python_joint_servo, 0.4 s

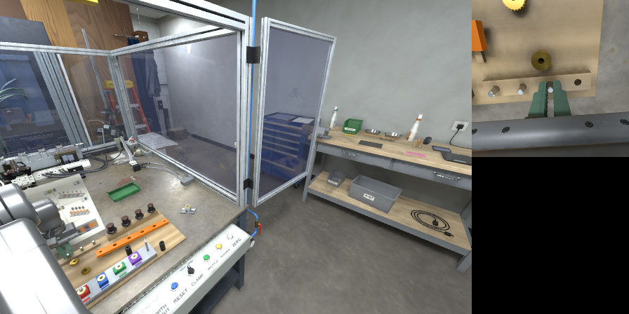R joints -8 62 52 0 66 8, 728 29 44, 0 0 -100, 0 100 0, 8. Torso joints 432. Base. Camera -105 -68 707, 61 -67 -42, -74 -67 0
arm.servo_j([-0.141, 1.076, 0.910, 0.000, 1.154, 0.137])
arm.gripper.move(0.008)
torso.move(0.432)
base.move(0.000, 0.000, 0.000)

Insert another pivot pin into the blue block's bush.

arm.servo_j([-0.141, 1.052, 0.907, 0.000, 1.182, 0.137])
arm.gripper.move(0.000)
